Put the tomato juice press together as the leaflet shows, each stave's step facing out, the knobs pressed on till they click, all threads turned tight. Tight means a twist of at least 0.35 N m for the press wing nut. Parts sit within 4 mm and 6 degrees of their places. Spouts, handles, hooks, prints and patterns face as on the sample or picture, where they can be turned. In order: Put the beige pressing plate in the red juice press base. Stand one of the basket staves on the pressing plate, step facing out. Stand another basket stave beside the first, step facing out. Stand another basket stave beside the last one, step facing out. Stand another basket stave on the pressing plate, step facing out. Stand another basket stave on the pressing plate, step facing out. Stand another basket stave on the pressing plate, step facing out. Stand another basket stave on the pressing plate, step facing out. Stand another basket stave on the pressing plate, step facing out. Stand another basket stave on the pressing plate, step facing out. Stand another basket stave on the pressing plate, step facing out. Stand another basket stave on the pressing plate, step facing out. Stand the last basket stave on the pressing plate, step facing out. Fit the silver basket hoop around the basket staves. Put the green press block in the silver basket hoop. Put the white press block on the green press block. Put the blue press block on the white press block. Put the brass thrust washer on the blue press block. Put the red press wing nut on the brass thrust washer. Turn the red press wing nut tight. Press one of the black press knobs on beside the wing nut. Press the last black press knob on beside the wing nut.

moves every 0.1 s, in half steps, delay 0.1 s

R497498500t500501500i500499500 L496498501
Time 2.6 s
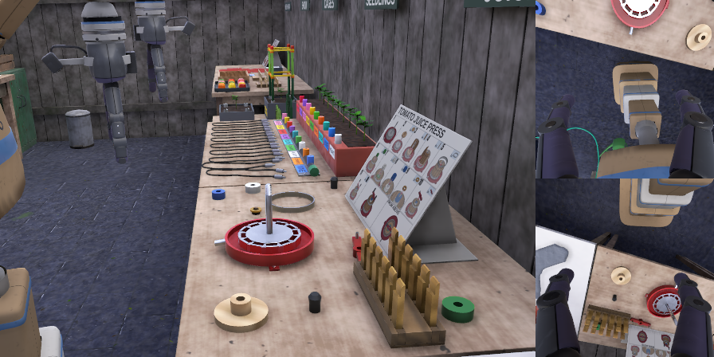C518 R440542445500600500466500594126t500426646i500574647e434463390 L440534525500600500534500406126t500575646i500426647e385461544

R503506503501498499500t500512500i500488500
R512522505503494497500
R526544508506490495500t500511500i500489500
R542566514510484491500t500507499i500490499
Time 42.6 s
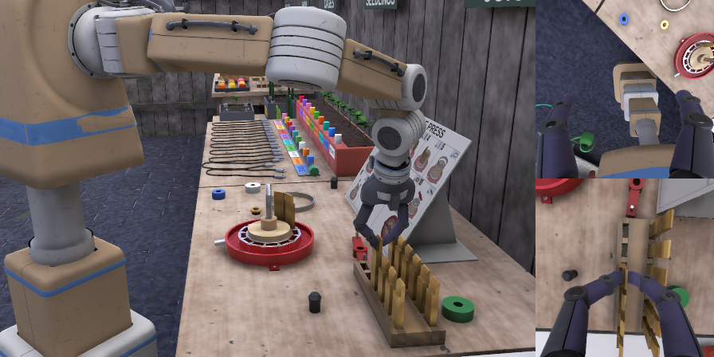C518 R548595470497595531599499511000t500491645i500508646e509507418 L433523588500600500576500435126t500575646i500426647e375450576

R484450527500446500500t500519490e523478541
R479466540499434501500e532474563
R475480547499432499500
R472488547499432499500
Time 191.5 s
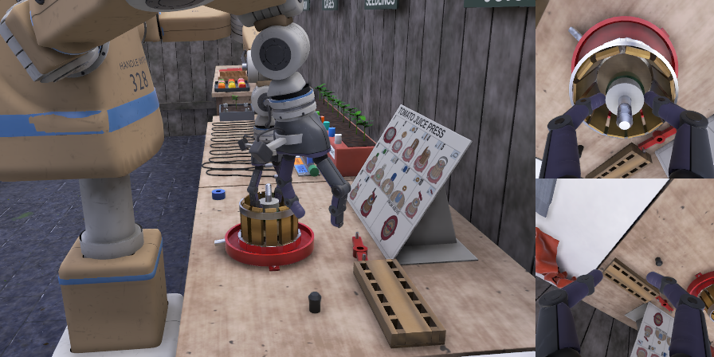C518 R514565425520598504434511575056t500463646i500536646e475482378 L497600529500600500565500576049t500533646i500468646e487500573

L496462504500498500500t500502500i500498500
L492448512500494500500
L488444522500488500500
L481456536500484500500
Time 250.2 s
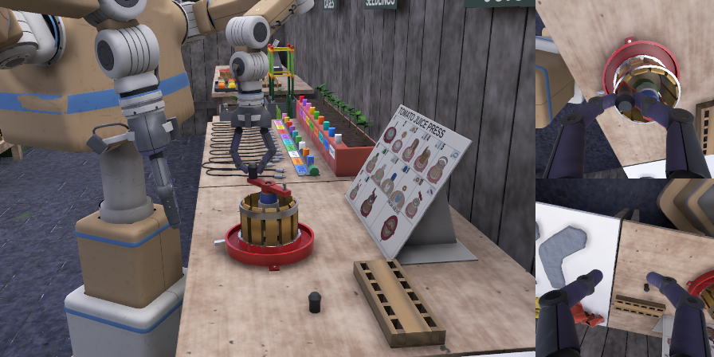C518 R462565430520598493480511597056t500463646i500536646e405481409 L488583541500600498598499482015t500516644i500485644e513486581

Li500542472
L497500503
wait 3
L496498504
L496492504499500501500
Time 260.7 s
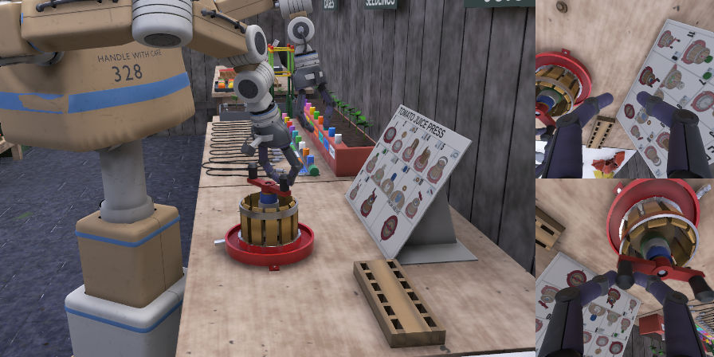C518 R506582518524594526424502565015t500484644i500516645e457495460 L530565575518598489586490549030t500523646i500477646e510481632

R497498500
R497500500
hold
hold
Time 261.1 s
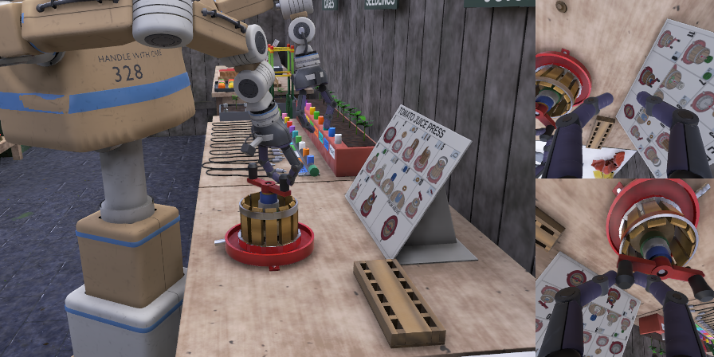C518 R506582518524594526424501565015t500484644i500516645e457495460 L530565575517598489586490549030t500523646i500477646e510482632

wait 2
R497498500
R496492501
R496488501
R496498498
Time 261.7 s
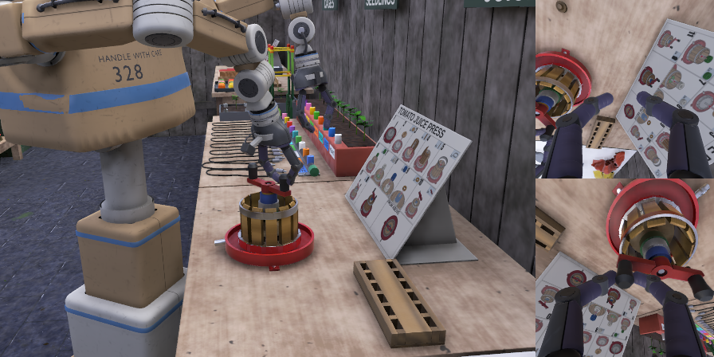C518 R506582518524594526424502565016t500483644i500516646e457495460 L530565575517598489586490549030t500523646i500477646e509482632

hold
R496496498
hold
hold
hold
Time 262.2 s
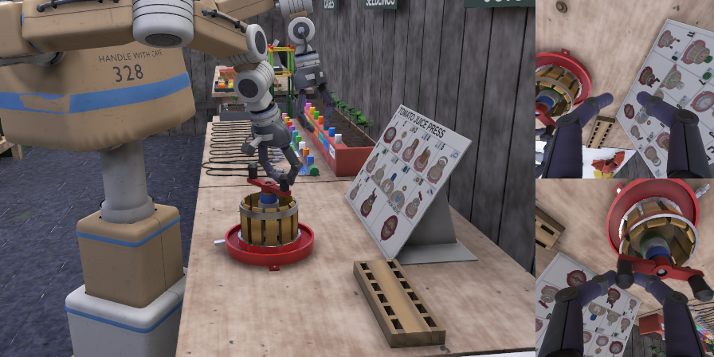C518 R506582518524594526424502565016t500483644i500516646e457495460 L530565575518598489586490549030t500523646i500477646e509481632

Rt500526486i500461476
Rt500511496i500482493
Rt500499500i500500501
R496496501t500497500i500502500
R497498500t500497500i500504500
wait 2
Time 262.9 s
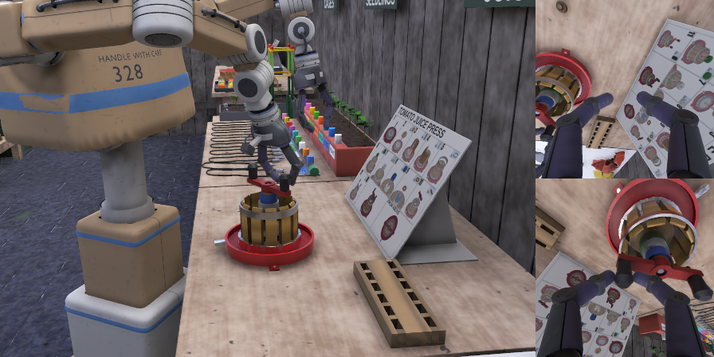C518 R506582518524594526424502565023t500479645i500519646e457495460 L530565575518598489586490549030t500523646i500477646e509481632

Ri500503500
Rt500499500i500503500
Rt500498501
hold
Rt500498501
Ri500501500
R496496498
R496486498
R497472500t500496500i500504500
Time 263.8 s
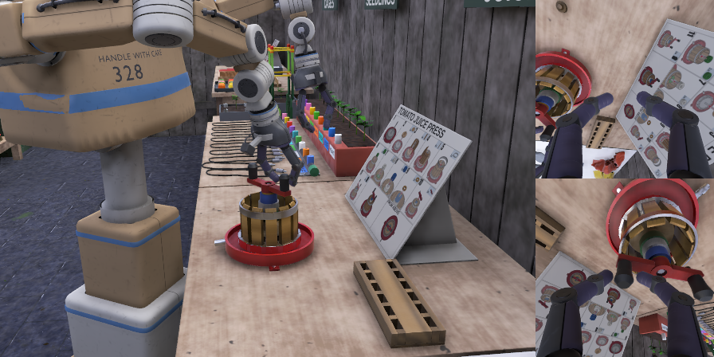C518 R505582518524594526424502565030t500477646i500523646e457495460 L530565575518598489586490549030t500523646i500477646e509481632

R496456498t500484500i500515500
R493442495t500480500i500519500
R491438487
R486448475
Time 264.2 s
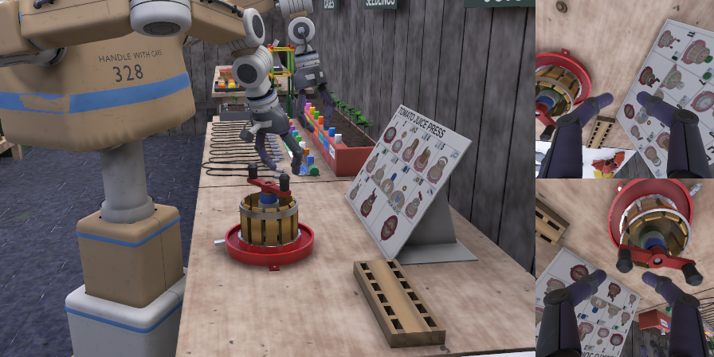C518 R505573518524593526424502565053t500464646i500534647e456489459 L530565575517598489586490549030t500523646i500477646e509481632

R478462461t500498500i500504500
R473476449
R468482440
R467488436
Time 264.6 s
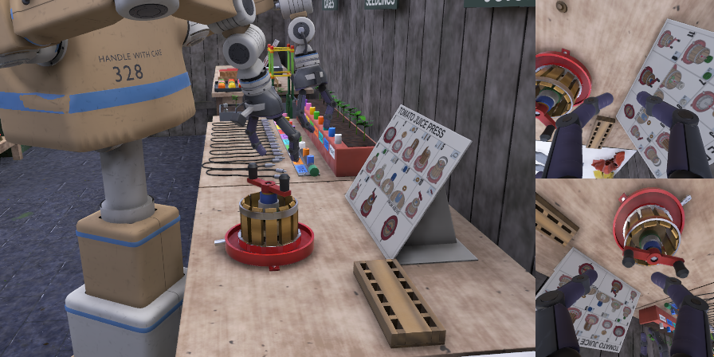C518 R502565510525593526424502565069t500456646i500542646e452484450 L530565575517598489586490549030t500523646i500477646e509481632

R472492448
R478494461e482490474
R487496479e489490488
R493496493e499498499
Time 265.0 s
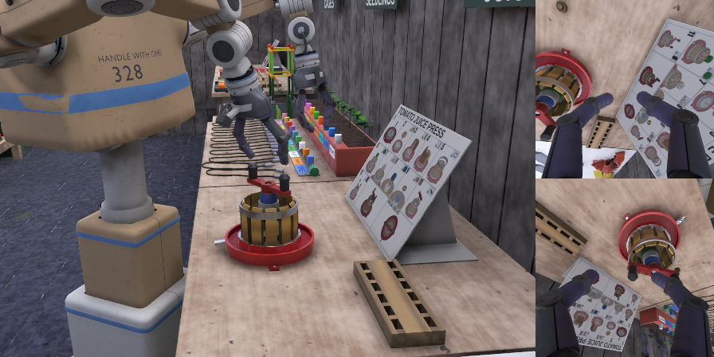C518 R496563499524593526424502565069t500457646i500543646e446482440 L530565575517598489586490549030t500523646i500477646e509482632

hold
hold
hold
hold
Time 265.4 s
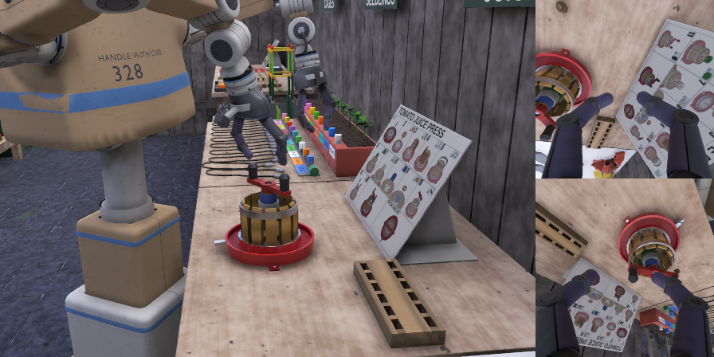C518 R495563498524594526424502565069t500457646i500543646e446481439 L530565575517598489586490549030t500523646i500477646e509481632

hold
hold
hold
hold
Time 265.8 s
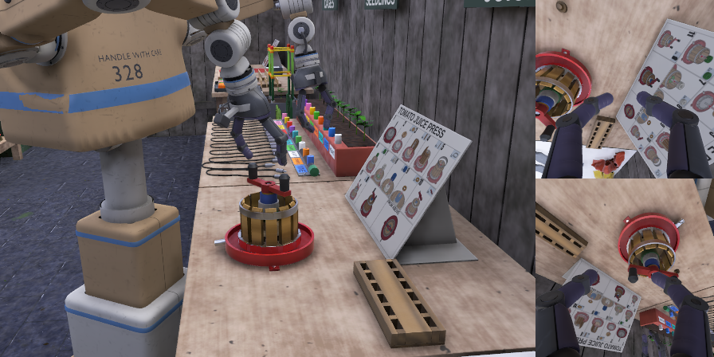C518 R495563498524594526424502565069t500457646i500543646e446481439 L530565575518598489586490549030t500523646i500477646e509481632

hold
hold
hold
hold
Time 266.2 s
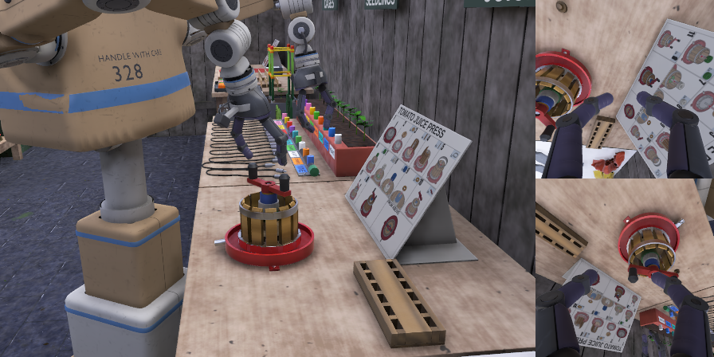C518 R495563498524594526424502565069t500457646i500543646e446481439 L530565575518598489586490549030t500523646i500477646e509481632

done
